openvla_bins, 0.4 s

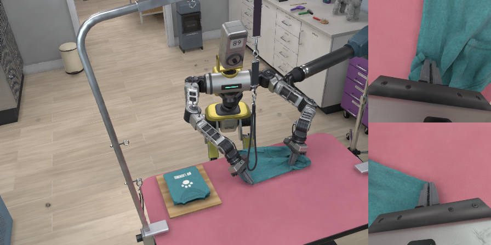R 322 286 1779, 58 81 10, -58 50 -64, 3. L 546 205 1858, -15 91 39, -30 -41 86, 4. Base. Camera 2189, -8 -82 -57

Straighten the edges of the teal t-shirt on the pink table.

128 123 122 128 128 128 11 128 117 113 128 128 128 6 128 128 128
